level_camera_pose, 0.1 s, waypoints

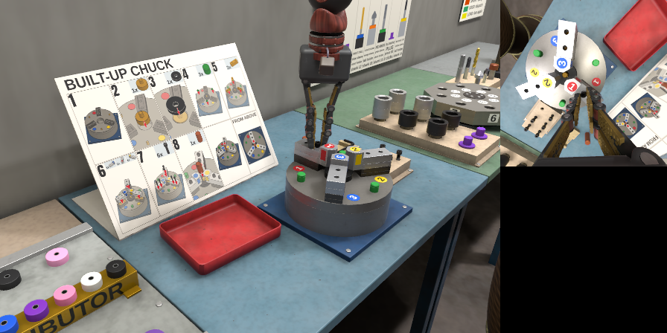R 140 357 804, 0 100 0, -100 0 7, 12. Camera 507, 0 47 88, 100 -1 0
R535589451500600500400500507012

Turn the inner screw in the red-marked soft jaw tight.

R534589451500600500416500446017
